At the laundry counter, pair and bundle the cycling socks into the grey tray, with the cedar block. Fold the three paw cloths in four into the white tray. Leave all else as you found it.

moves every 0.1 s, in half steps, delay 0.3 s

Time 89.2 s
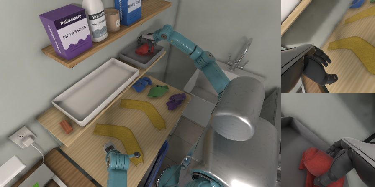C548 R509649485480596518430473566078t515496623i522589625m504589625e597637434 L472696314500600499559500419037t515479624i521427625m504427625e496648222

Rt500504500
Rt500505501
Rt500505501
Rt500505501
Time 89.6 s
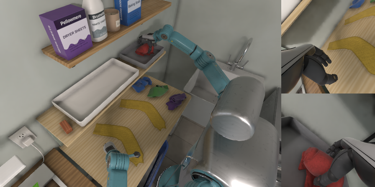C548 R509649485480596518430472566077t516497623i522589625m504589625e598637434 L472696314500600499559500419037t515479624i521427625m504427625e496648222

Rt500505500
Rt499504500
Rt499503500
hold
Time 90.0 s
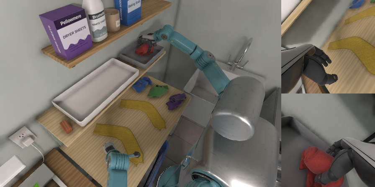C548 R509649485479596519430472566072t516502624i522589625m504589625e598637435 L472696314500600499559500419037t515479624i521427625m504427625e496648222

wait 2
R500496500
R501492498
R501484498503500503500t500499500
R501478498
R503472497505500504500
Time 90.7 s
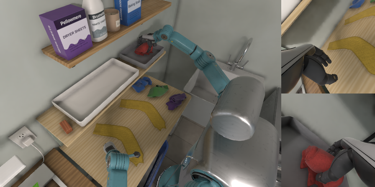C548 R509649485479596519431472566068t515506624i522589625m504589625e598637435 L472696314500600499559500419037t515479624i521427625m504427625e496648222

R502468494506500505500
R508464488506500505500
R513462482505500504500
R518466473505498504500
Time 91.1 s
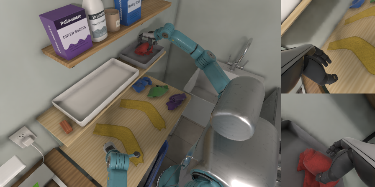C548 R509644485478595521431469566069t515505624i522589625m504589625e599635434 L472696314500600499559500419037t515479624i521427625m504427625e496648222

R523470464503496503500t500503500i500497500m500497500
R532476453502496501500t500504500m500499500
R537482445502494501500t501513500i499491500m500496500e551496512
R540484437500494500500t500502500i500498500m500499500e550494509
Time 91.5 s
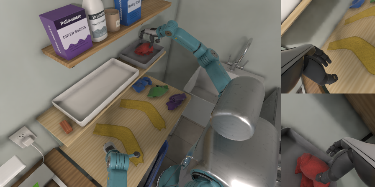C548 R511637481474593525432464564069t515505624i522589625m504589625e603633435 L472696314500600499559500419037t515479624i521427625m504427625e496648222

R543488434498492499500t500509500i500493500m500495500e547494506
R540496432497492497500t500495500i500502500m500499500
R538498430497494497500
R536504430495494496500
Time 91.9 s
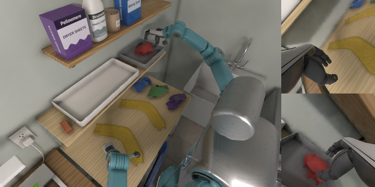C548 R519632470472593526430462561056t515513625i521583625m504586625e613632438 L472696314500600499559500419037t515479624i521427625m504427625e496648222

R533512431494494492500
R528520430492494491500
R524524429492494491500
R521530432493494489500
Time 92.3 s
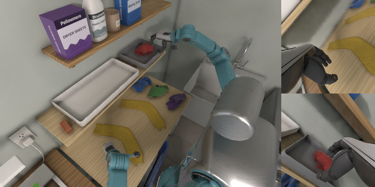C548 R527631455472593523427464558060t515509625i521584625m504585625e621633438 L472696314500600499559500419037t515479624i521427625m504427625e496648222

R519534435492494488500
R514542441491496489500
R508548447492498491500
R502558457492498491500
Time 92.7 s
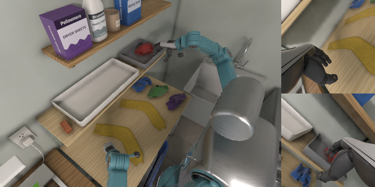C548 R533637439477596518422471556061t515509625i521584625m504585625e624633439 L472696314500600499559500419037t515479624i521427625m504427625e496648222

R499564465492498491500
R492570472493498489500
R488576477495498490500
R487578481494500492500
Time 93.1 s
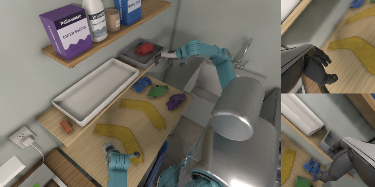C548 R535647427484598512419480555061t515509625i521584625m504585625e623634439 L472696314500600499559500419037t515479624i521427625m504427625e496648222

R487580484495500493500e487518502
R486580483495500493500
R487578481495500493500
R486578483494500492500
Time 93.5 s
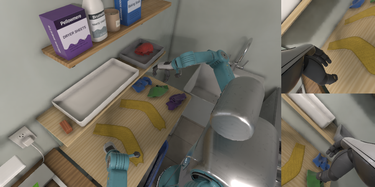C548 R534663422491599507418488556061t515509625i521584625m504585625e620639440 L472696314500600499559500419037t515479624i521427625m504427625e496648222

R485578484495500493500
R483576489497500495500
R482572493495500496500
R481568497497500497500
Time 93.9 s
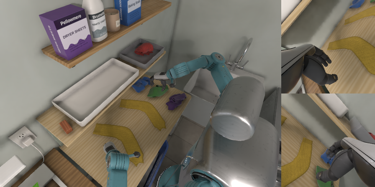C548 R531680418496600503417495556061t515509625i521584625m504585625e616644440 L472696314500600499559500419037t515479624i521427625m504427625e496648222

R479564500498500499500
R476562503498500499500
R474560506
R477558509
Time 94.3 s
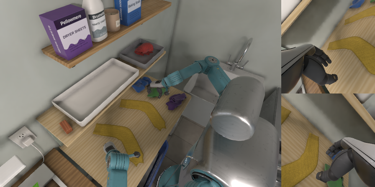C548 R527696416500600501417499556061t515509625i521584625m504585625e611651440 L472696314500600499559500419037t515479624i521427625m504427625e496648222

R479554509
R481552507
R482550506
R486546504
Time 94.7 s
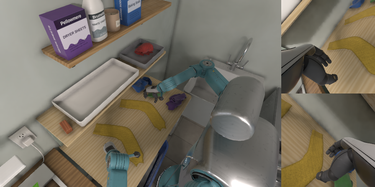C548 R522710417501600500417501556061t515509624i521584625m504585625e607657439 L472696314500600499559500419037t515479624i521427625m504427625e496648222

R490542505
R495536503
R497530500
R497524500
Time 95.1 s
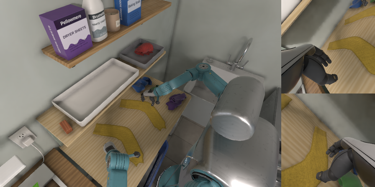C548 R518720419501600500417501556061t515509624i521584625m504585625e604662438 L472696314500600499559500419037t515479624i521427625m504427625e496648222

R499520502
R500514500
R500508500
R499504502
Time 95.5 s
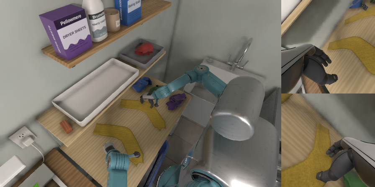C548 R517727419500600500417500556061t515509624i521584625m504585625e603666438 L472696314500600499559500419037t515479624i521427625m504427625e496648222

hold
R500500500
hold
hold
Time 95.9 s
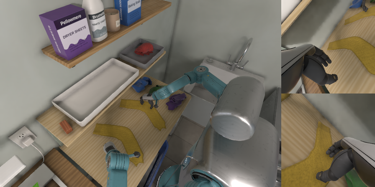C548 R517729419500600500417500556061t515509625i521584625m504585625e602667437 L472696314500600499559500419037t515479624i521427625m504427625e496648222

R500502500
R500504500
hold
R500502500
R500504500
hold
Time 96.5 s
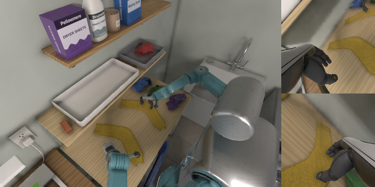C548 R517730419500600500417500556061t515509624i521584625m504585625e602667437 L472696314500600499559500419037t515479624i521427625m504427625e496648222

R500502500
R500504500t500503500i500498500m500498500
Rt500506500i500496500
R500504500t500513499i500492499m500496499
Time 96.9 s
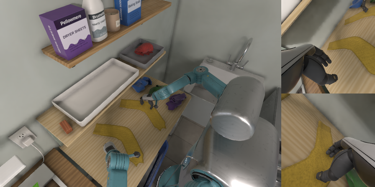C548 R517730419500600500417500556061t515509624i521584625m504585625e602667437 L472696314500600499559500419037t515479624i521427625m504427625e496648222

R501506498t501517498i500489499m500494499
Rt500511499m500494500
Rt500505499m500495500
R502506501m500496500
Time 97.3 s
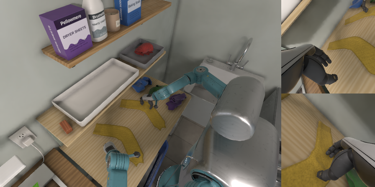C548 R517731419500600500417500556053t515514624i521580625m504583625e602668437 L472696314500600499559500419037t515479624i521427625m504427625e496648222

Rt500499501i500499501
Rt500497501m500498501
hold
Rm500498500
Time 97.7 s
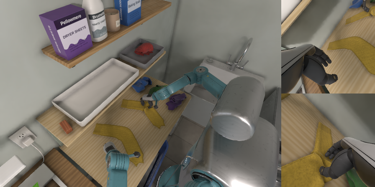C548 R517731419500600500417500556035t516524623i521573625m504575624e602668437 L472696314500600499559500419037t515479624i521427625m504427625e496648222

Rt500497500i500502500m500500501
Rt500494500i500505500m500503500
Rt500492500i500507500m500506500
Rt500492500i500507500m500506500
Rt500493501i500506501m500505501
R500504500i500505501m500504501
Rt500496501i500504500
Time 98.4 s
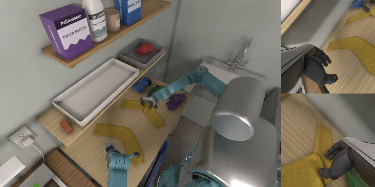C548 R517731419500600500417500556042t515518624i521575625m504576625e602668437 L472696314500600499559500419037t515479624i521427625m504427625e496648222

Rt500502500i500499500m500499500
R502506501t500508500i500496500
Rt501516498i500490499m500495499
Rt501523496i500486498m500493499
Rt501521495i500486497m500491498
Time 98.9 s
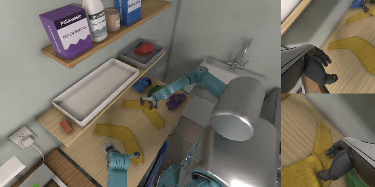C548 R517731419500600500417500556054t515512625i521581625m504580625e602668437 L472696314500600499559500419037t515479624i521427625m504427625e496648222

Rt501511498i500491499m500493500
R500504500t500501500i500497500
R500504500t500495502i500500501m500498501
Rt499495502m500498501
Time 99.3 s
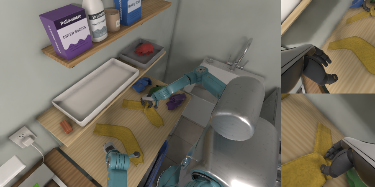C548 R517731419500600500417500556022t516533621i521567624m504573624e602668437 L472696314500600499559500419037t515479624i521427625m504427625e496648222

Rt499495502i500502501m500499501
hold
Rt500495501i500503501m500501501
Rt500493501i500506501m500503501
Rt500491501i500508501m500505501
Rt500492501
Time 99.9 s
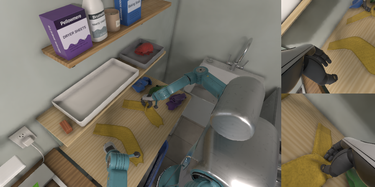C548 R517731419500600500417500556020t515531623i521565624m504568625e602668437 L472696314500600499559500419037t515479624i521427625m504427625e496648222

Rt500493501i500506501m500505501
R502504501t500494501i501505501
Rt500495501
Rt500501500i501500500m500499500
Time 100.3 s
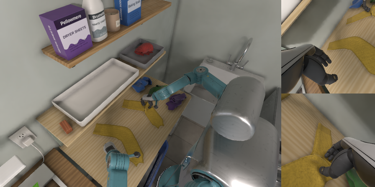C548 R517731419500600500417500556032t515523624i521570625m504571625e602668437 L472696314500600499559500419037t515479624i521427625m504427625e496648222

Rt500506499i500497499
Rt501511498i499493499m500497499
Rt501515497i499491498m500496499
Rt501515497i499491498m500495499
R500504500t501518495i500489497m500493499
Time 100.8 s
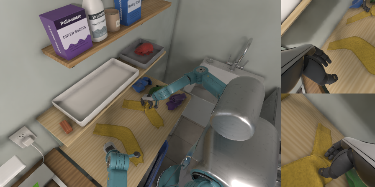C548 R517731419500600500417500556036t515521624i522572625m504572625e602668437 L472696314500600499559500419037t515479624i521427625m504427625e496648222

R500504500t501511497
R500504500t500503499i500496500
R500504500t500498501i500499501m500499501
Rt500496502i500501501m500500501
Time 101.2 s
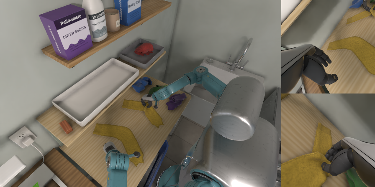C548 R517731419500600500417500556010t516539621i521561623m504566624e602668437 L472696314500600499559500419037t515479624i521427625m504427625e496648222

R501506498t500495502i500502501
hold
Rt500496501i500502501
R500504500t500496501i500503501m500501501
Rt499494502m500500501
R500506500t500498501m500502501
Rt500503500i500499500m500501500
Rt501506499i500497500m500499500
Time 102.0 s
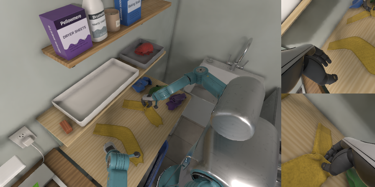C548 R517731419500600500417500556012t516535623i521560624m504563624e602668437 L472696314500600499559500419037t515479624i521427625m504427625e496648222

Rt501508498i500496499
R500504500t501514495i500492497m500496499
R503504500t502518493i500488496m500494498
Rt503522489i499485494m500492497
R500506500t503522489
